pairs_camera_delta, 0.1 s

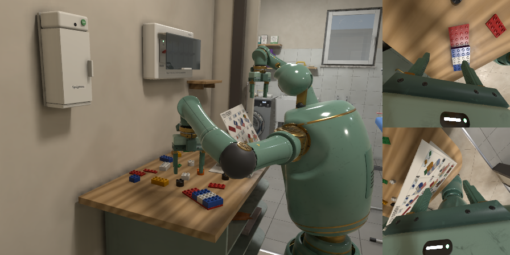R 353 -167 1553, -2 98 19, 89 -7 46, 77. L -10 145 1016, -3 98 19, 98 -1 20, 77. Base. Camera 1276, 2 -98 -20

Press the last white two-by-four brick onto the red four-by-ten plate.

R: position x=+0 y=-1 z=-2 rotation rx=+0.0 ry=+0.1 rz=+0.1 | L: position x=+0 y=+0 z=-1 rotation rx=+0.1 ry=+0.0 rz=+0.0 | base forward=+15 left=-35 turn_left=-0.9
